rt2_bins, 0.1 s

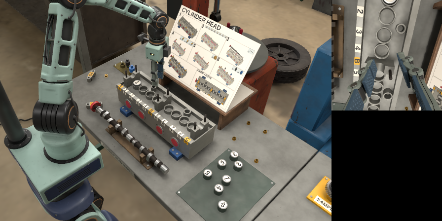R 505 86 241, 0 1 -100, 90 43 1, 44. Base. Camera -175 -737 1120, 47 53 -71, 75 -66 0

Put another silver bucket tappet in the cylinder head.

0 130 109 128 126 127 142 174 128 128 128
